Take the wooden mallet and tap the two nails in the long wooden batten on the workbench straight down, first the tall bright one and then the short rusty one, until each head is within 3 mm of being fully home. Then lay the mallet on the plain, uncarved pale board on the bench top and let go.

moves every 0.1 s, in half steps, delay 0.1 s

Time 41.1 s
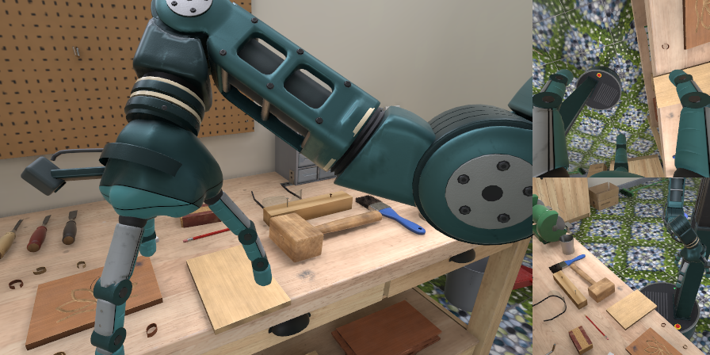C521 R479551310500600500533500594148t500416653i573542653m427542653e541521305

hold
R504500516500510500500t500506500i495497500m505497500
R512500540498524499500t500512500i490494500m510494500
R521502569498542499500t500511500i490494500m510494500
R530500594498556499500t500509500i491495500m509495500
R540498608495564497500t500506500i491495500m509495500
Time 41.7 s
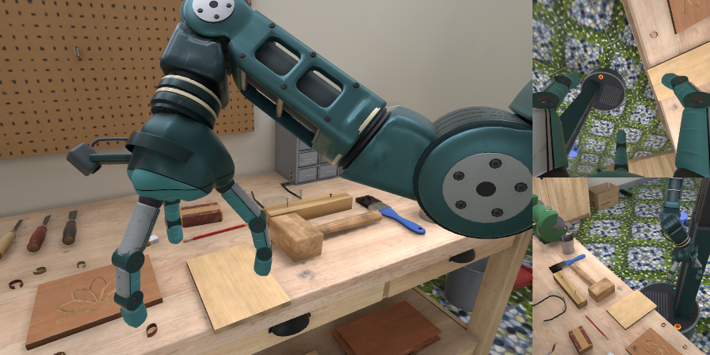C521 R484551326501600498563501578124t500430653i561535653m439535653e545522311

R548494614495568497500t500505500i491495500m509495500
R555492612495568495500t500505500i491495500m509495500
R563490610497566495500t500507500i491495500m509495500
R566484606497562495500t500508500i491495500m509495500
R572482602496560493500t500508500i496498500m504498500
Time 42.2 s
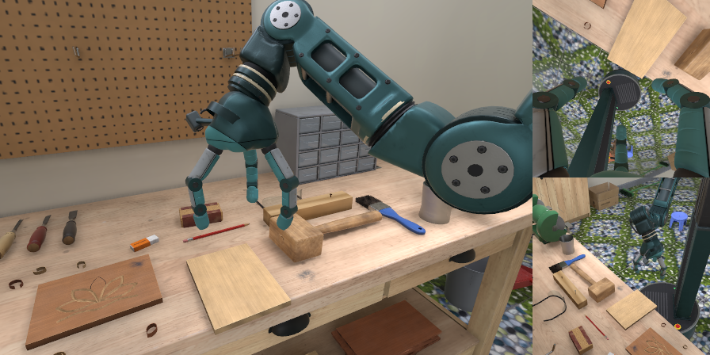C521 R497549352502600493594501534099t500438653i548528653m452528653e555523323

R575478599498558492500t500508500i496498500m504498500
R576476597500556492500t500508500i497498500m503498500
R578472595500554492500t500500499i494496499m506496499
R581470592500554492500t500512499i479488496m521488496
R583470589500554492500t500503500i500500499m500500499
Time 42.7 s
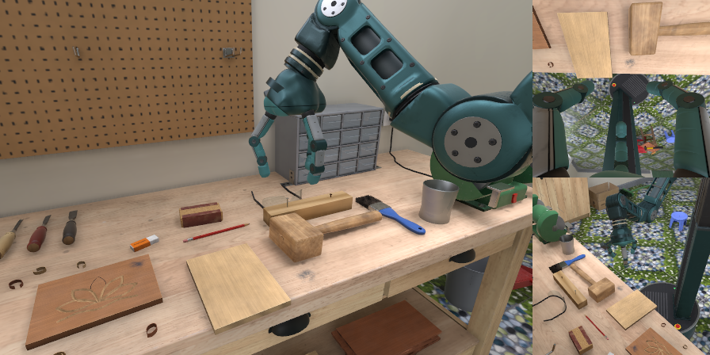C521 R520542380504599489597493478069t500451652i535520651m466520651e564520335

R583470589503552493500i505503500m495503500
R583470589505552495500
R585468589507552496500i505503501m495503501
R586470586510550498500
R588470586512548499500
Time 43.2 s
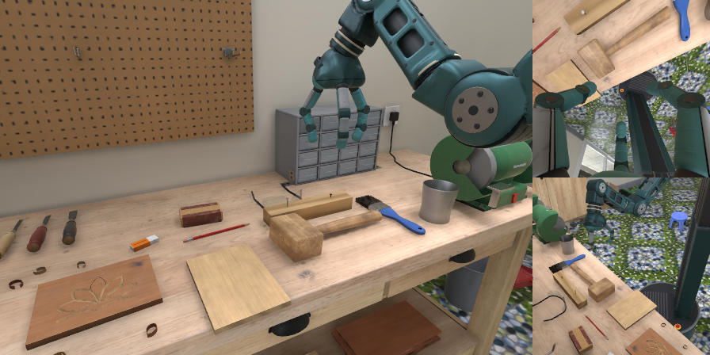C521 R540535401503600491579492440084t500450653i544525652m456525652e573513345

R580472578513544501500
R569478564511536502500
R552484547508526500500
R538488532508520500500
R523492517
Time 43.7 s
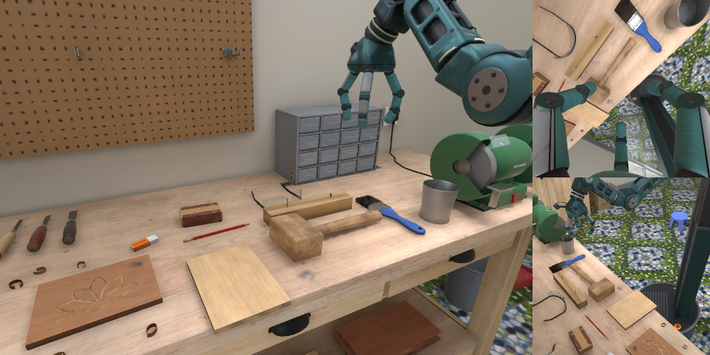C521 R556529417500600499558499418084t500450653i544525653m456525653e580510351

R510496506502504500500
hold
R498500500
hold
hold
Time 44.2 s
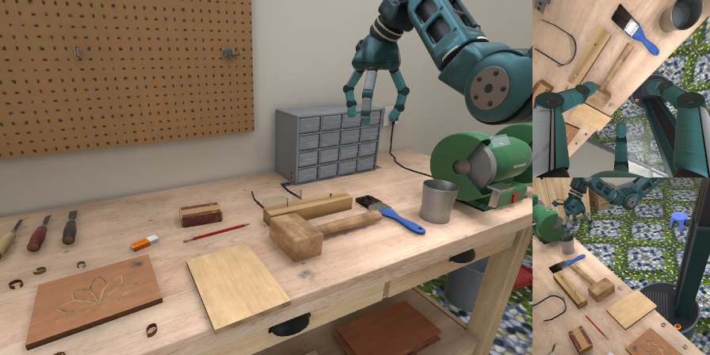C521 R557529418500600500556500417084t500450653i544525653m456525653e581509351

R500502500
R500510500e500512498
R500524498e500526500
R500534500e500538500
R500542500e500544500
R500550500e501548498
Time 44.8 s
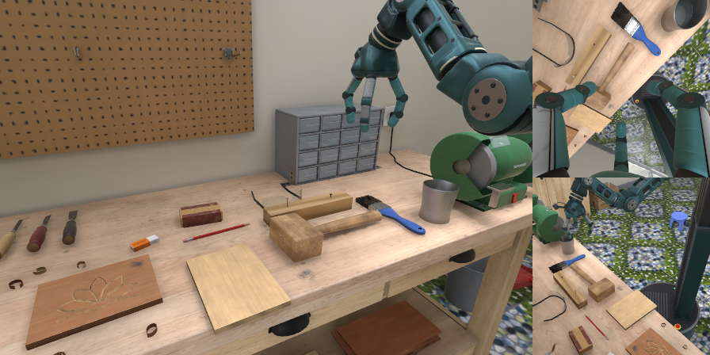C521 R557535418500600500556500417084t500450653i544525653m456525653e580516351

R502556500e501552496
R500554500e501550496
R500548500e501546498
R500540500e500542500
R500540500e500544500
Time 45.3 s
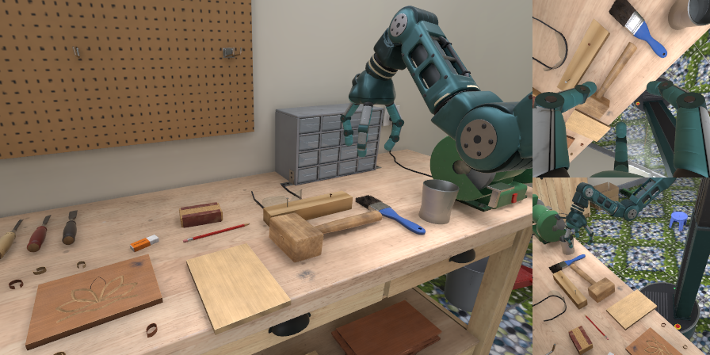C521 R557549418500600500556500417084t500450653i544525653m456525653e581529351

R500546500e500546500
R500544500e500546500
R500546500e500546498
R500542500e500544500
R500544500e500546500
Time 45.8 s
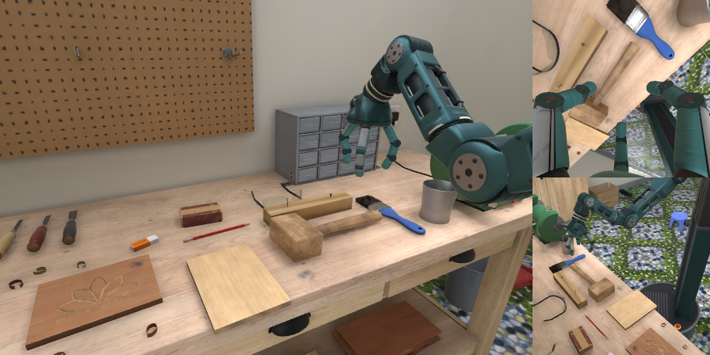C521 R557560418500600500556500417084t500450653i544525653m456525653e581541351

R500544500e500546500
R502546500e500546500
R502546500e500546498
R500542500e500544500
R500540500e500544500
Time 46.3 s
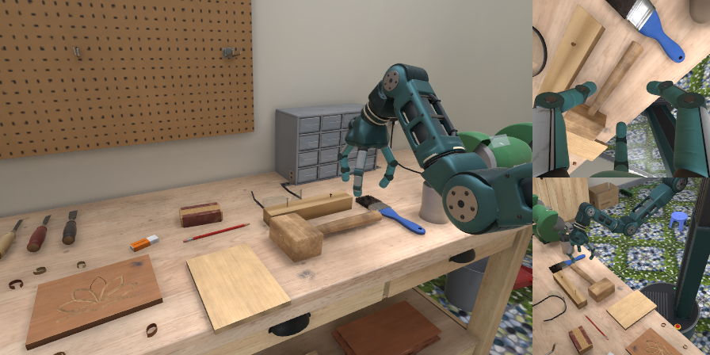C521 R557573418500600500556500417084t500450653i544525653m456525653e581553351

R500536500e499542502
R500528500e499534502
R500516500e499520502
hold
hold
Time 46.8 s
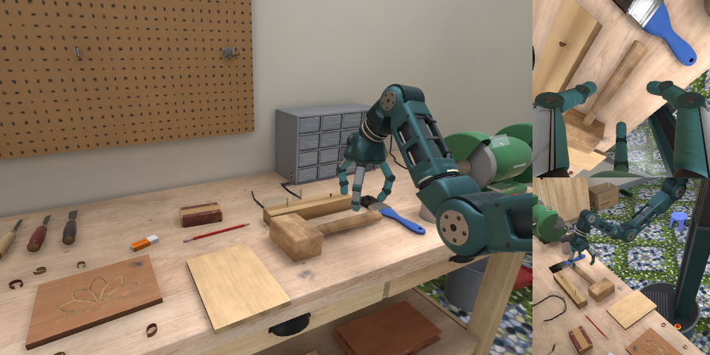C521 R557579418500600500556500417084t500450653i544525653m456525653e581560351

hold
hold
R498516500
R494530499
R489542498
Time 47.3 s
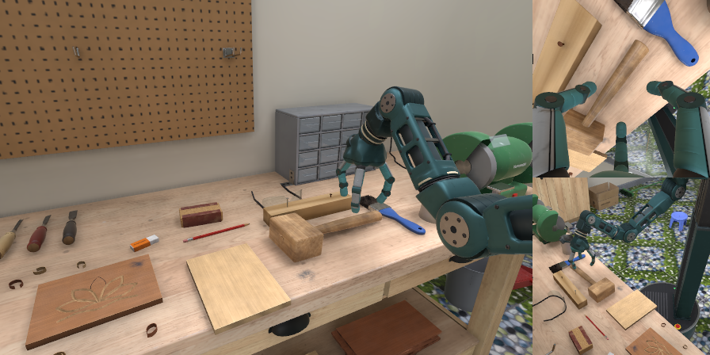C521 R556582418500600500556500417084t500450653i544525653m456525653e580561350

R489550498502498500500
R494554499
R498550499
R498542500
R500534500
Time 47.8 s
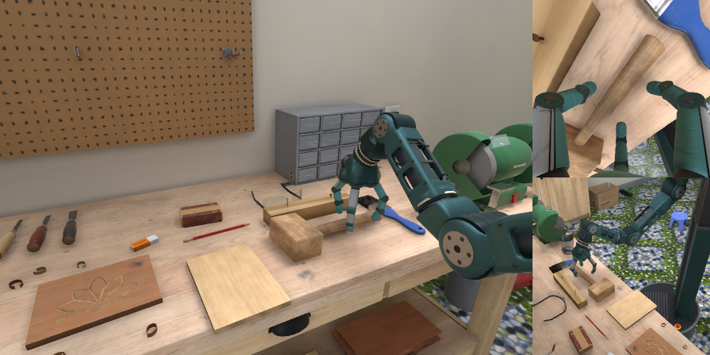C521 R555594417500600500557500418084t500450653i544525653m456525653e581566346

R500522500
R500514500
hold
hold
R500500500
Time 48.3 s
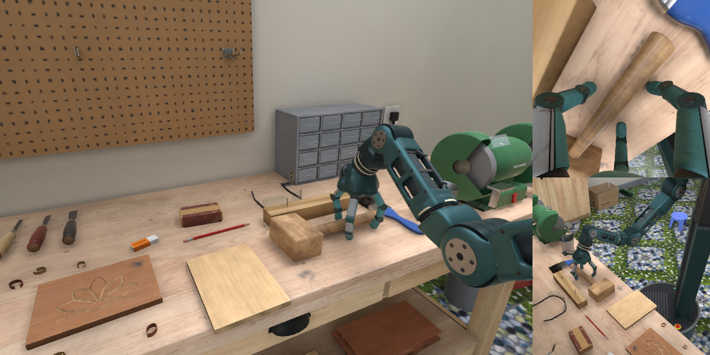C521 R555598418500600500557500418084t500450653i544525653m456525653e581567345

hold
Rt500511500i491495500m509495500
Rt500516503i487492501m513492501
Rt500520500i487492500m513492500
Rt500529492i487492500m513492500
Rt500533484i490494499m510494499
Rt500532482i490494499
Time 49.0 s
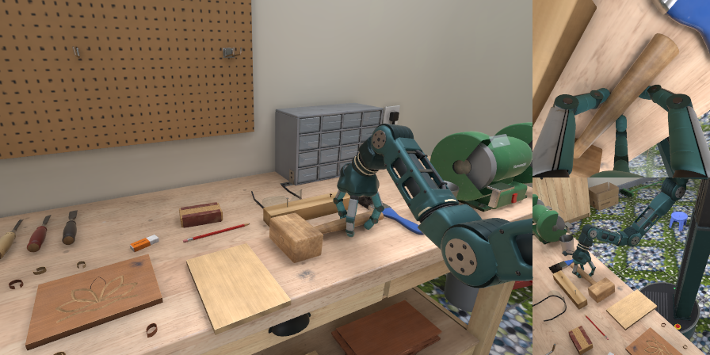C521 R555598418500600500557500418039t500480649i528516653m473515653e581567345

Rt500529479i488493498
Rt500526477i486492497
Rt500521475i487492496
Rt500517480i493496497
Ri500500499
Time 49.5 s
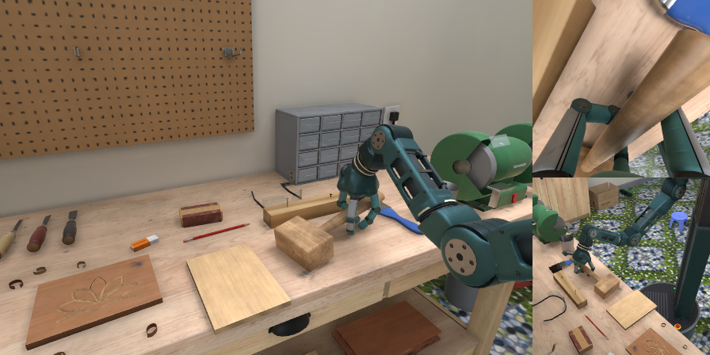C521 R555598418500600500556500417025t500519617i513508650m476514652e581567345

Rt500507491i511506502
Rt500504492i515509503
Rt500506490i516509504
R502494501505500495500t500506488i517510503
R502488501509500488500t500505488i512507503
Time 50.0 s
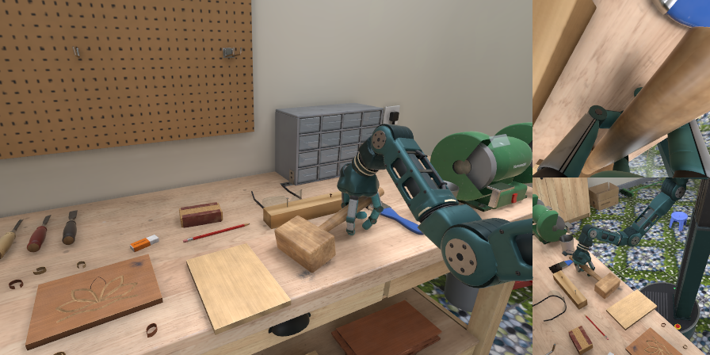C521 R555597418501600501557500418043t500526605i531518654m476514652e581568345

R503484503512500481500t500504488i502501502m500500501
R505484503515500478500
R505482505517500475500
R505484503515502476500
R503484503513502478500
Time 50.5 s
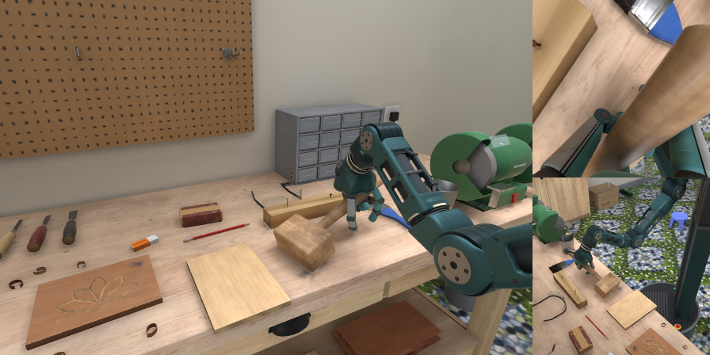C521 R557593419522596515556500417047t500529595i534519656m476514653e576569342

R503488503512500483500
hold
hold
hold
R500500500500500498500i490494497m500500499
Rm501500498
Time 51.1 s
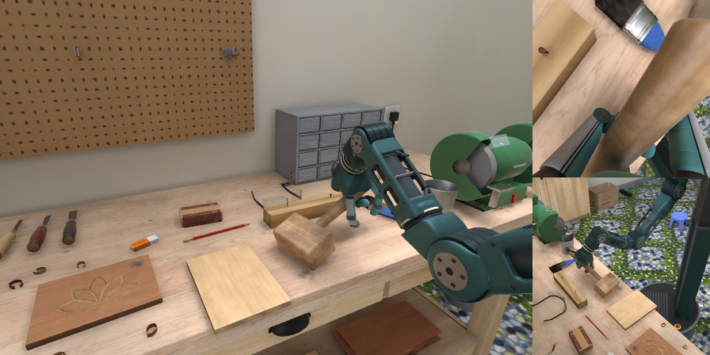C521 R558592420528594519557500418044t500530594i529517655m476514653e574569341

hold
Rm500500498
Rt500503507i498499502m501499502
Rt500510521i500500506m499501507
Rt500508533i496497508m502499510
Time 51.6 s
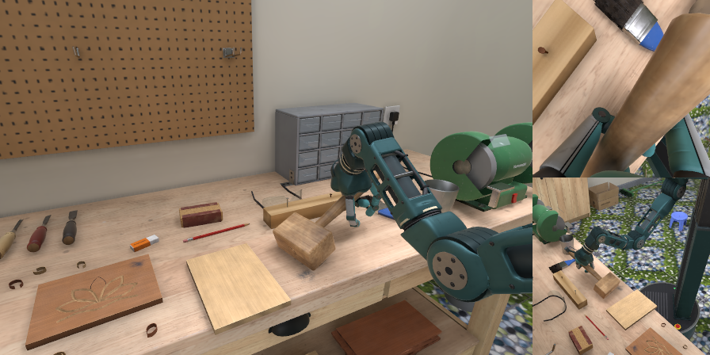C521 R557592420528594519557500418043t500534603i524514655m476514654e574569341

Rt500502531i492495506m507496507
Ri492496503
Rt500504500i493496500m510494501
Rt500512492i493496499
Rt500515489i491495499m512493499
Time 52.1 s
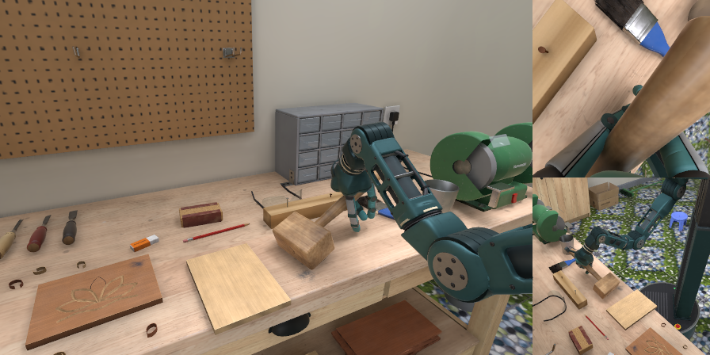C521 R558592420528594520557500418037t500515650i525515663m469518664e574569341

Rt500519486i491495499
Ri489494499m516491498
R498482500t500526480m517490497
R496458501502498500500t500529478i485492498m519489497
R491430506508490498500t500530476i484491497m519489496
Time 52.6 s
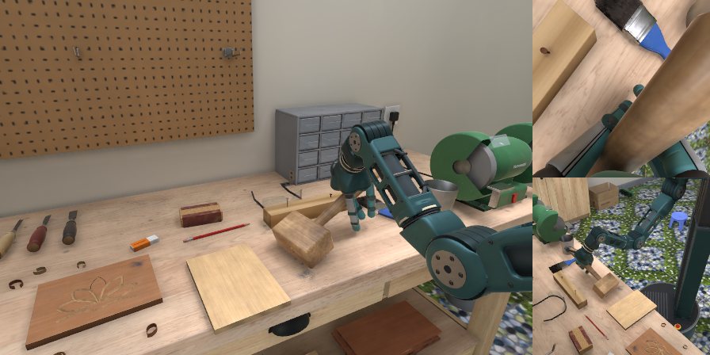C521 R557588420529594520557500418032t500518648i523514664m476514663e573568342

R484412510511478495500t500527477i481489495m518490496
R472416513516468490500i486492495m516490495
R464430515520462489500t500516484i488493496m514492495
R461446516522458487500t500518482
R459450516522456487500i495497498m511493496
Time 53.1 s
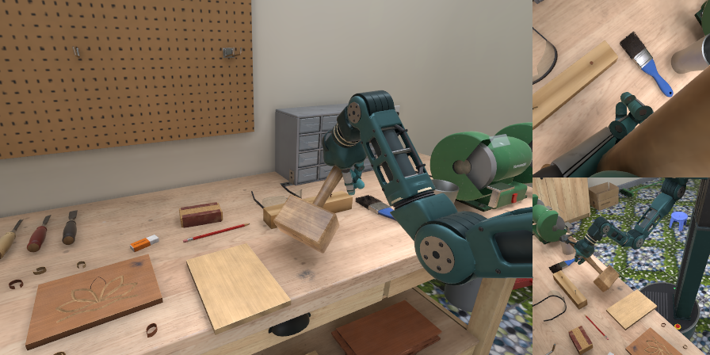C521 R549568425529584547581504442015t500529640i507504660m491505660e569564343

R460454512523456484500t500519481i497499499m508495497
R459456510523458484500i499499499
R456456506523460484500t500519480m505497498
R456456504523460484500t500519480i500500499m504498499
R455458502523458482500t500519480m502499499
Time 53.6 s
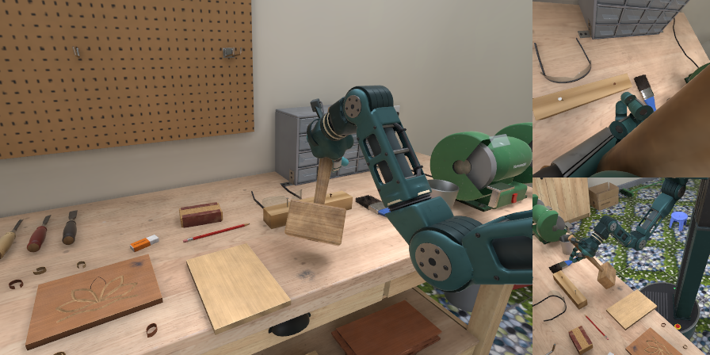C521 R538558428520567571596500473018t500532638i507504659m491505660e566565341

R457460500523460482500t500518480i502501501m505497499
R456460498523460482500t500518480i503502501m505497498
R455462494524460482500t500518480i504502501m504497499
R455464492526460481500i505503501m510494496
R456468490526462479500t500515483i505503502m504498498
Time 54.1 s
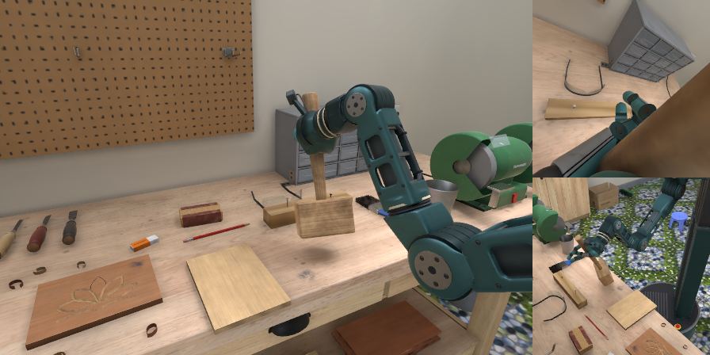C521 R526547428500545589599485507025t500536634i512507660m488507661e566567339

R457470485526462479500i506503502m502499499
R457472483526462479500t500514485m500500499
R459476481526462479500m500500499
R460478481526462479500m499500499
R462482478528462479500m498501499
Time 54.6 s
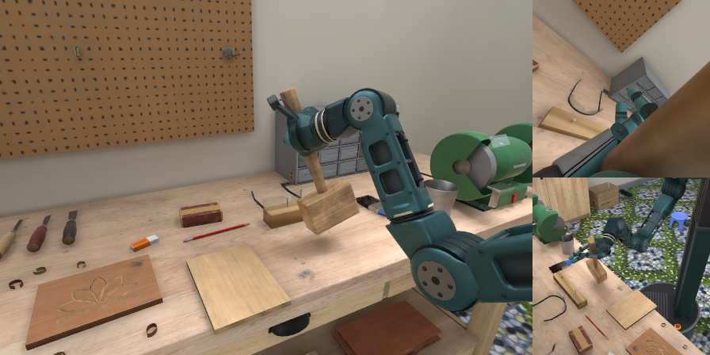C521 R512540423472520594585460534028t500534636i517510662m489506661e566569337

R463482476528462479500
R464486471528462479500t500516482i499500500m498501498
R464486469530462479500m497502499
R468492469530462479500i498499500
R470494468530462479500t500512486i497498499m495503501
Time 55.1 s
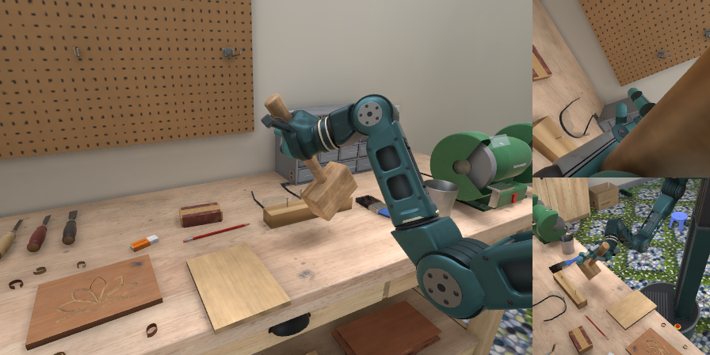C521 R503537416446504584565438544034t500538632i518511663m486508659e568571336

R474498467532462480500t500511487m494504502
R477498464532462480500i497499499m500500501
R481500463532462480500t500510488i497498499
R483502461535462482500t500509490
R486506460535462483500t500507492m503498500
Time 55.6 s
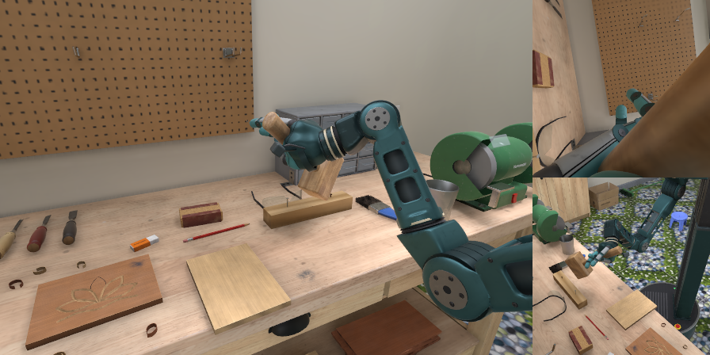C521 R496537406421492561539417540035t500540631i516509662m484509661e571572336

R493508461535462483500t500507492m503498500
R497510462535462483500t500509490m500500501
R501510461535462483500t500507492m502499500
R505512462538462485500t500506494m503498499
R509512461538462485500
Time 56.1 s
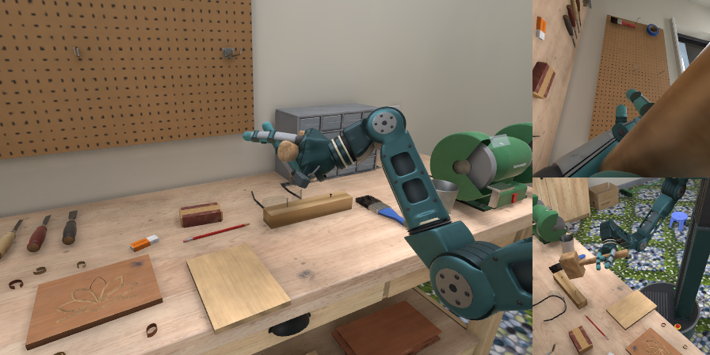C521 R495540395405488528518404522033t500538632i516509661m484509662e574573337

R516516463538462487500t500505494m504498499
R521516466538462487500t500507493i497499500m503498499
R525518467538460489500t500507493
R529518468538460489500m502499500
R530518472535464492500t500507493m502499500
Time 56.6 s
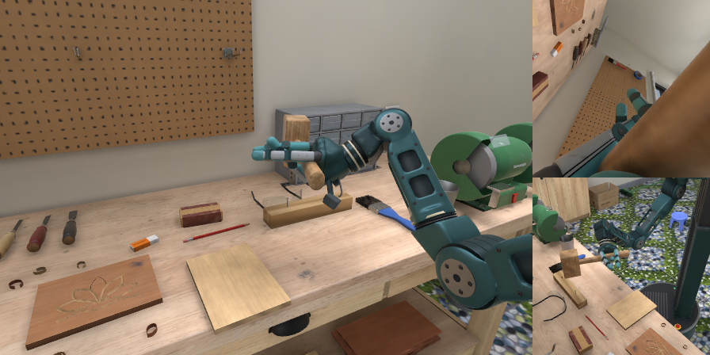C521 R501546385401494490507400495029t500534636i517510662m487508661e578571340

R530514479531470493500t500507493m501499500
R525510484523478494500m501499500
R518506490518484496500t500508492
R511504493514490497500i496498498m500499500
Ri495498498m499500500
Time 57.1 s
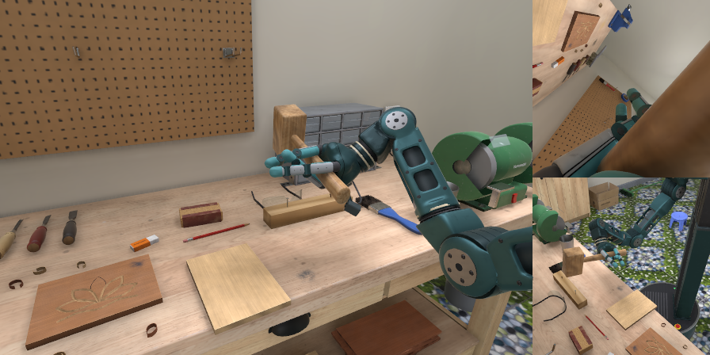C521 R507549381404500471506402479029t500534636i515509662m485508662e579569343

R501498498t500508492i497498499
hold
hold
R468618505464522504500i499499500
R445712511434538509500m501499500
R482586502473514506500
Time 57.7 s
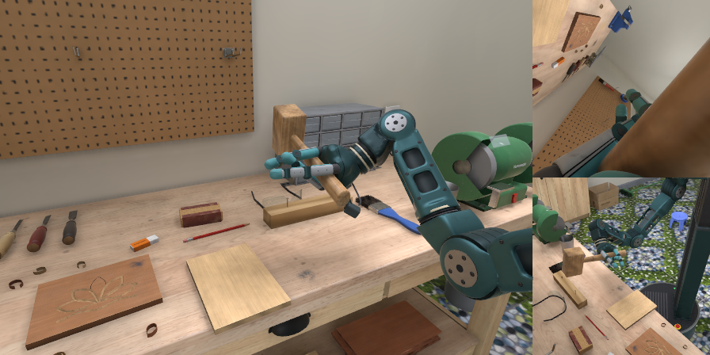C521 R501570382402491484508400503031t500534636i516509662m484509662e580578333

R531370501539480501500m502499499
R515454505510492500500i501501500m503498499
R469644507455524500500t500508491m500500499
R481600496469514499500m501499500
R529372493539478499500
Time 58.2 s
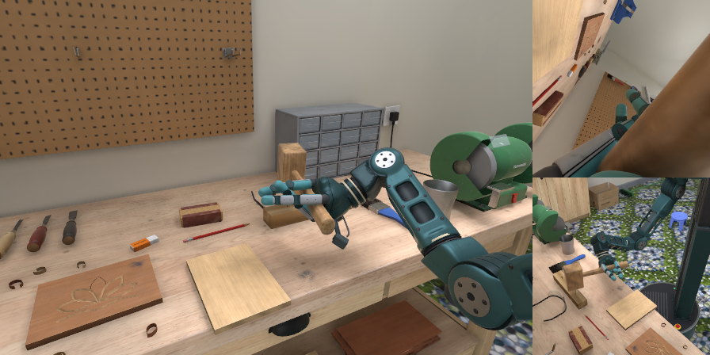C521 R500572383401491487509400501031t500535635i515509662m484509661e580579332

R523414501518482500500
R475610508462518503500m501500500
R475630498459518500500t500505495m499500500
R520404491527484500500
R530388495528478497500t500506494
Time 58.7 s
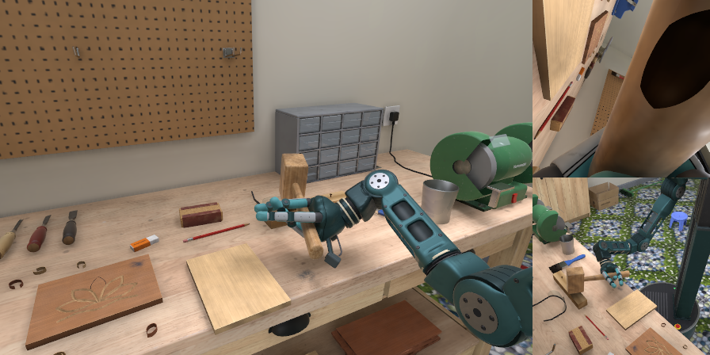C521 R502565382402492481509401495032t500536633i516509662m484509662e580577335

R485568508476512502500t500506494
R471648501452522499500m501499500
R511456493512492499500i499499500
R532370495534476496500
R493522506488504501500t500507493
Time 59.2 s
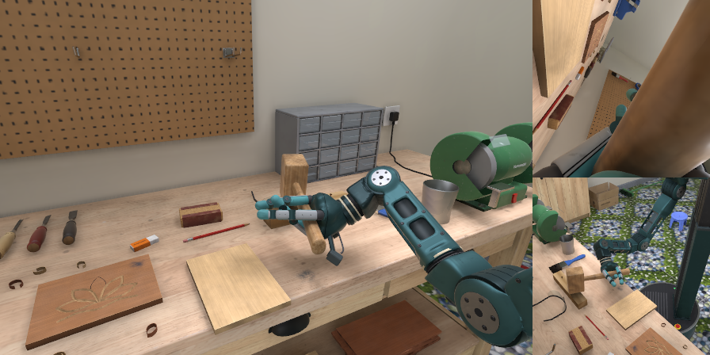C521 R504558382403493477509401489033t500537633i516509662m484509662e580574338

R467654502451524501500m499501500
R501510494496500501500
R536362496538476495500t500506494
R504482507498494500500i501500500m502499499
R465652506449524502500
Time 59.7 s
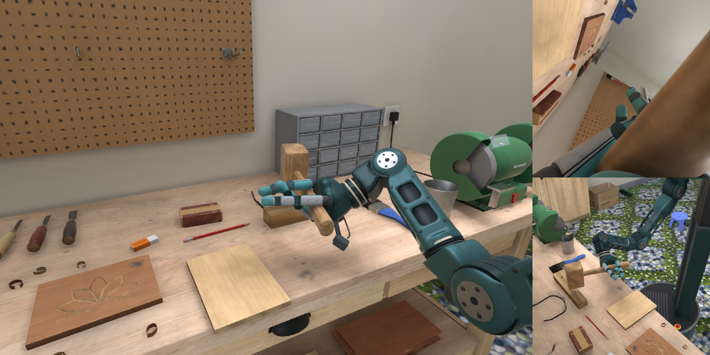C521 R504556383403494477509401487033t500536634i516509662m483510662e580575337

R490556494480506501500
R535356494540476497500t500506494
R515444505510488500500m502499500
R467640508455522502500i499499500
R481598496467514500500
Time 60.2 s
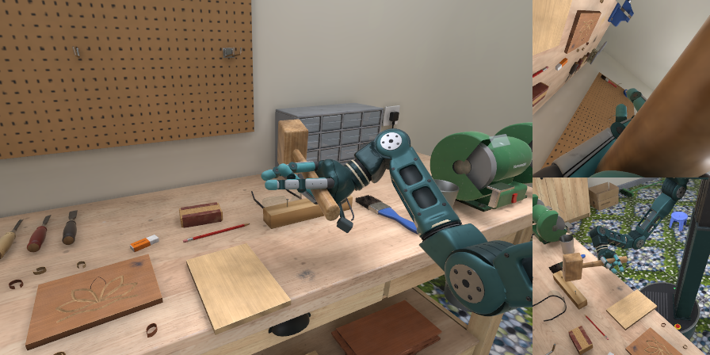C521 R501572384402490485509400502032t500536635i517510662m485509662e581578333

R531370493537478499500m501500500
R524412498518482500500
R473610508462518503500t500507493i501501500
R475628498459518500500i500500499m499500500
R523404493529484499500
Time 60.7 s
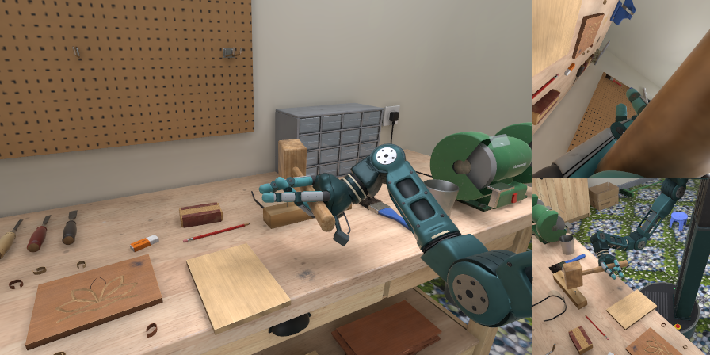C521 R500574383402489487511401504029t500533637i516509662m484509662e581579331

R530388497528478497500
R483566508476512502500t500508492i499499500
R469646501452522499500i498499500
R511456493513492501500m501499500
R534370494534476496500i500500501
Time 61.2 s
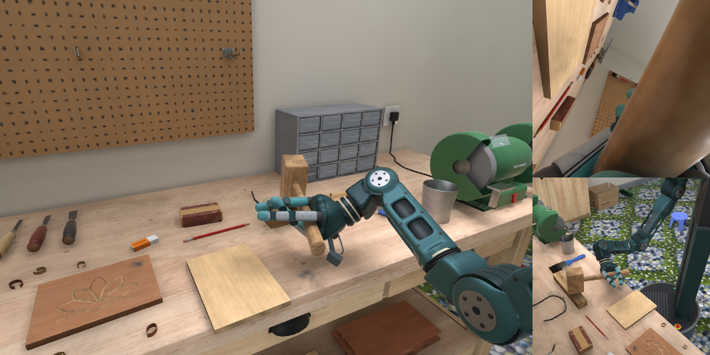C521 R501573383401491487509400501031t500535635i515509661m483510662e581578333

R493520506488502501500t500506493
R467652502451524501500
R501510494496500501500t500505494i502501500
R536356496540476497500t500505496i499500499m500500499
R508472506500494500500t500504497i498499499m501500499
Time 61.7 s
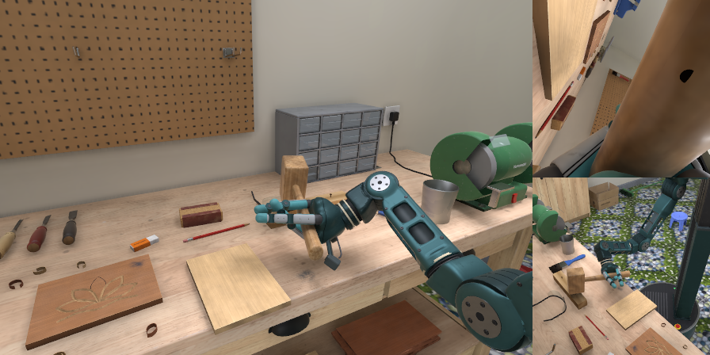C521 R504560382403493478509401490032t500536633i517510662m485509662e580575337

R465652506451524501500t500505495i499499500
R486572495477510499500m501499500
R534358494540476497500m502499500
R521420503516484500500m502499500
R471622509460520503500t500507492m499500500
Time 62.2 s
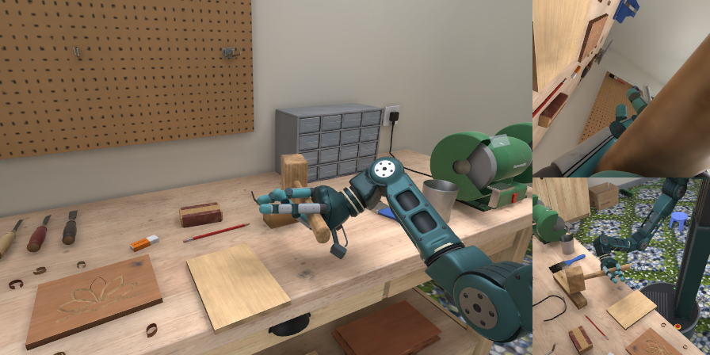C521 R504558383403493478510401488032t500537633i516509662m485509661e580574338

R474632496457518500500t500506494i502501500
R520408491527484500500i499500499
R546314495549466497500t500506494
R533362502537476499500
R514458497t500504496m502499500
